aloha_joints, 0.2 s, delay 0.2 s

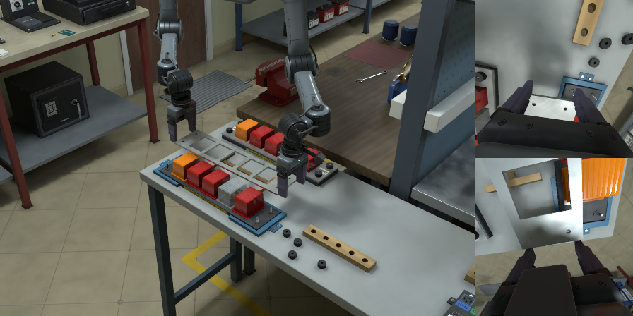R joints -7 6 -35 98 -34 -90 -11, 282 -34 94, 0 -3 -100, 99 -17 0, 80. L joints 2 8 37 83 -73 -86 -63, 364 443 100, 0 2 -100, 99 -17 0, 80. Torso joints 698. Base. Camera 1625 1054 1154, -70 -45 -56, -53 85 -1
[0.036, 0.140, 0.637, 1.451, -1.282, -1.495, -1.102, 0.85, -0.116, 0.110, -0.617, 1.712, -0.589, -1.571, -0.190, 0.85, 0.698, 0.000, 0.000, 0.000]

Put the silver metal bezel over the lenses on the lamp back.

[0.188, 0.214, 0.458, 1.248, -1.085, -1.451, -1.165, 0.85, -0.009, 0.017, -0.494, 1.577, -0.609, -1.550, -0.277, 0.85, 0.698, 0.000, 0.000, 0.000]
